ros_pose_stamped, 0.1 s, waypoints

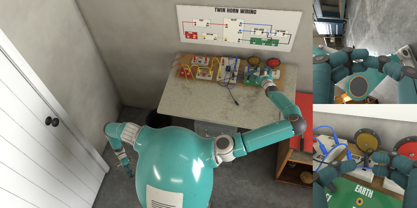R 700 -332 947, 88 36 -29, 39 -92 4, 22, tips 0 -21 130, 12 18 131, -12 18 131. L 23 370 455, -68 -63 -38, 24 29 -92, 0, tips 0 6 129, 12 -3 130, -12 -3 130. Base. Camera -509 -291 2340, 50 29 -82, 29 -94 -16
right_pose: {position: {x: 0.7001, y: -0.3316, z: 0.9467}, orientation: {x: -0.785, y: -0.170, z: -0.586, w: 0.105}}
right_gripper: {position: 0.0220}
right_thumb: {thumb_x: 0.0000, thumb_y: -0.0210, thumb_z: 0.1296}
right_index: {index_x: 0.0115, index_y: 0.0178, index_z: 0.1305}
right_middle: {middle_x: -0.0115, middle_y: 0.0184, middle_z: 0.1312}
left_pose: {position: {x: 0.0235, y: 0.3699, z: 0.4551}, orientation: {x: -0.314, y: -0.768, z: 0.505, w: 0.236}}
left_gripper: {position: 0.0000}
left_thumb: {thumb_x: 0.0000, thumb_y: 0.0061, thumb_z: 0.1287}
left_index: {index_x: 0.0115, index_y: -0.0027, index_z: 0.1299}
left_middle: {middle_x: -0.0115, middle_y: -0.0026, middle_z: 0.1300}
base: {forward: 0.0000, left: 0.0000, turn_left: 0.000}

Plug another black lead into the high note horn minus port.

right_pose: {position: {x: 0.6752, y: -0.3349, z: 0.9572}, orientation: {x: -0.833, y: -0.185, z: -0.504, w: 0.138}}
right_gripper: {position: 0.0205}
right_thumb: {thumb_x: 0.0000, thumb_y: -0.0194, thumb_z: 0.1296}
right_index: {index_x: 0.0115, index_y: 0.0182, index_z: 0.1308}
right_middle: {middle_x: -0.0115, middle_y: 0.0178, middle_z: 0.1303}
left_pose: {position: {x: 0.0238, y: 0.3701, z: 0.4552}, orientation: {x: -0.314, y: -0.768, z: 0.505, w: 0.236}}
left_index: {index_x: 0.0115, index_y: -0.0023, index_z: 0.1302}
left_middle: {middle_x: -0.0115, middle_y: -0.0024, middle_z: 0.1300}
base: {forward: 0.0003, left: 0.0003, turn_left: 0.000}
